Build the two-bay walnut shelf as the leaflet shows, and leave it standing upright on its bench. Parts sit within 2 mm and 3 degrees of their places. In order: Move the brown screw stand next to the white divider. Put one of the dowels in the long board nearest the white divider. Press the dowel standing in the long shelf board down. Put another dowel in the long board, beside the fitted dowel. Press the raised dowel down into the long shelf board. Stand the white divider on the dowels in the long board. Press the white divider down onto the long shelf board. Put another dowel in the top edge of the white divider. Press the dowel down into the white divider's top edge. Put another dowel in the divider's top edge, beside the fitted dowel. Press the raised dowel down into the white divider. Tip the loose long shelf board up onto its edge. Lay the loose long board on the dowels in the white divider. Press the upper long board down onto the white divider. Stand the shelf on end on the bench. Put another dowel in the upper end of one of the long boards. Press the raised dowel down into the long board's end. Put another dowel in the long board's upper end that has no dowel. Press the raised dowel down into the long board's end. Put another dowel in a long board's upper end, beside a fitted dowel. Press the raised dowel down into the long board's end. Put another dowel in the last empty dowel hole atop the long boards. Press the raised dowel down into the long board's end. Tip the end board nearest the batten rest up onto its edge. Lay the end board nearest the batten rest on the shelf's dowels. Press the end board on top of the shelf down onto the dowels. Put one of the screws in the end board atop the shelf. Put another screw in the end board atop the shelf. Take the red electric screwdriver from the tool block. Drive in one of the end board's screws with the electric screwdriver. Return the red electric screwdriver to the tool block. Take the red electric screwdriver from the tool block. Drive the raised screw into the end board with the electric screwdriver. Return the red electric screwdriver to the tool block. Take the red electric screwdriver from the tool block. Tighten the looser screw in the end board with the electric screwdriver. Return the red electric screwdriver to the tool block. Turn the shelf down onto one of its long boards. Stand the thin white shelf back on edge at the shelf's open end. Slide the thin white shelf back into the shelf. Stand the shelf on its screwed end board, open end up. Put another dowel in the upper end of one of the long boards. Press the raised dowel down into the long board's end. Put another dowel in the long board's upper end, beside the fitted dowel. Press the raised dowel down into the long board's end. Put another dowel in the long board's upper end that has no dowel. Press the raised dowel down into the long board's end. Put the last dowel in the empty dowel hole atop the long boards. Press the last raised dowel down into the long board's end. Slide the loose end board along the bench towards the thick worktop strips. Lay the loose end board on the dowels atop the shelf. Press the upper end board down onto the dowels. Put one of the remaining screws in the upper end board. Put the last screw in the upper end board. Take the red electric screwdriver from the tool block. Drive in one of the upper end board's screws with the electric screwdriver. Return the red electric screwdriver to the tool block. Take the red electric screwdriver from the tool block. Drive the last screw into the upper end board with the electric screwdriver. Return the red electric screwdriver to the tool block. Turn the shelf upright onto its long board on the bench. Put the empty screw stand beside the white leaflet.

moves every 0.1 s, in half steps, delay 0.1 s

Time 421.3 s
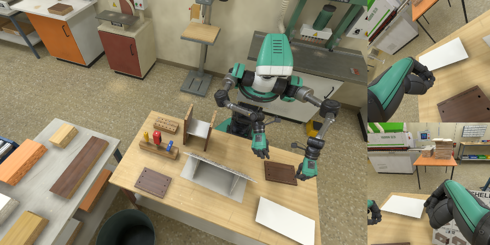C552 R623723364550575455450483415000t521544580i517547624m506544574r490540566l478539560e576728476 L674750349501600500516500599000t517453622i525446626m505452624r490459561l479460555e733708438

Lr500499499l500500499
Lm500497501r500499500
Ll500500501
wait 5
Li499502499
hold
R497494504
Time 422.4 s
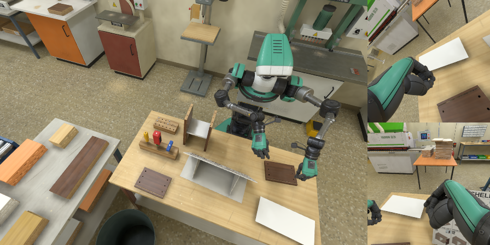C552 R622723364550575455450483415000t521544580i517547624m506544574r490540566l478539560e576728476 L674750349501600500516500599000t517453622i525446626m505452624r490458560l478460555e733708438

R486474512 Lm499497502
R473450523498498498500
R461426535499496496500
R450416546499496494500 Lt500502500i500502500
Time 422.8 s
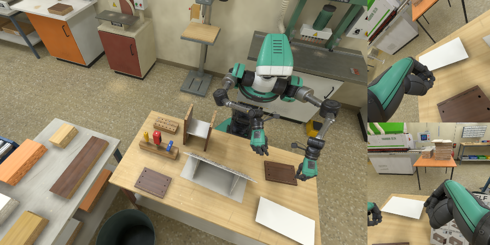C552 R617714368551574455450483415000t521544580i517547624m506544574r490540566l478539560e572725478 L674750349501600500516500599000t516454622i525446626m504451625r490458560l478460555e733708438

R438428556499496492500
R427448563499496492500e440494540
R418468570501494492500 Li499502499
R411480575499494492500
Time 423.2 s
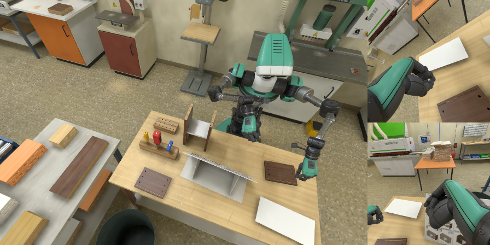C552 R603701381556570456452485414000t521544580i517548624m506544574r490540566l478539560e560724487 L674751349501600500516500599000t516455622i525447626m504449625r490458560l478460555e733708438

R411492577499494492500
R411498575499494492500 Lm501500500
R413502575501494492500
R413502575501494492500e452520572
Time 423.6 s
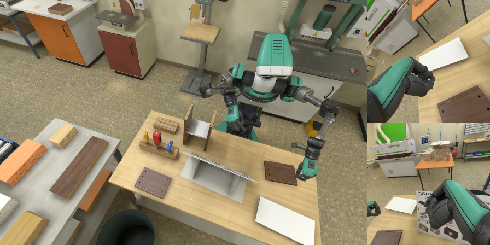C552 R584700397562566457454487412000t521544580i517548624m506544574r490540566l478539560e548730500 L674750349501600500516500599000t516455622i524447626m505449625r490458560l478460555e733708438

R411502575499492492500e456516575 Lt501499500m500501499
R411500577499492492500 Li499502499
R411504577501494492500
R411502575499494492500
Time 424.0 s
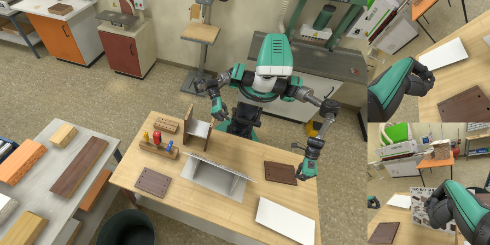C552 R566700414567562459457488411000t521544580i517548624m506544574r490540566l478539560e540734516 L674750349501600500516500599000t516455622i524447625m505450625r490458560l478460555e733708438

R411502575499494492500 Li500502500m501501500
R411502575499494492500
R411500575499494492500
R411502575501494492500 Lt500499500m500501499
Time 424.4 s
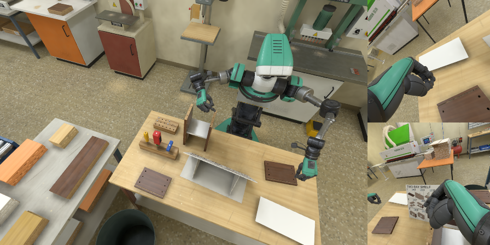C552 R547700430572557461460489409000t521544580i517548624m506544574r490540566l478539560e536736530 L674750349501600500516500599000t516455622i525447626m506450625r490458560l478460555e733708438

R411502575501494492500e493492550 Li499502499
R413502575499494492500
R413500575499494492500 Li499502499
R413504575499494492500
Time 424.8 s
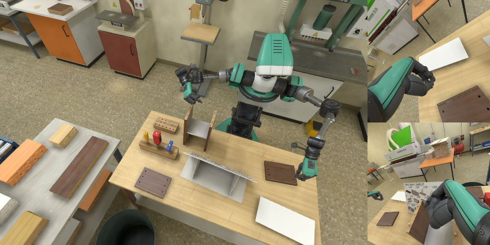C552 R529700446577552464463491408000t521544580i517548624m506544574r490540566l478539560e535734539 L674750349501600500516500599000t516455622i524447626m506450625r490458560l478460555e733707438

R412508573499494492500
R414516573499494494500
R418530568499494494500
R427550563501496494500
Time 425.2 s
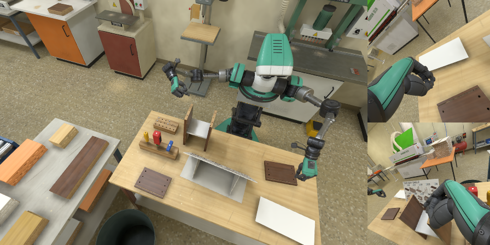C552 R511704462581547466466491406000t521544580i517548624m506544574r490540566l478539560e535733541 L674750349501600500516500599000t516455622i524447626m506450625r490458560l478460555e733707438

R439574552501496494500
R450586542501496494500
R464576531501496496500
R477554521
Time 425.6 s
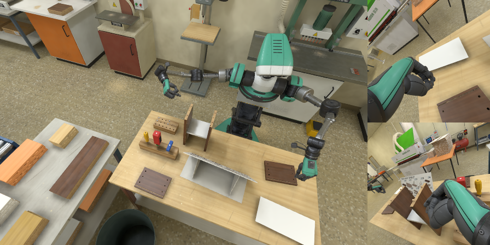C552 R500720471584544468468493406000t521544580i517548624m506544574r490540566l478539560e535735543 L674750349501600500516500599000t516455622i524447626m506450625r490458560l478460555e733707438

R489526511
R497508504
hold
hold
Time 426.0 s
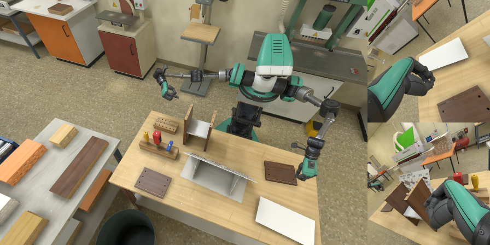C552 R499723473584544468468493405000t521544580i517548624m506544574r490540566l478539560e535736544 L674750349501600500516500599000t516455622i524447626m506450625r490458560l478460555e733707438

Lt501499500i500501500
Lt513495499i503486503m500496502r500501502
Lt535482490i506454500m502469508r500502521l501502506
Lt544468476i504428485m501431500r496476553l498496531
Lt533458464i503429471m499412479r491423551l489462548
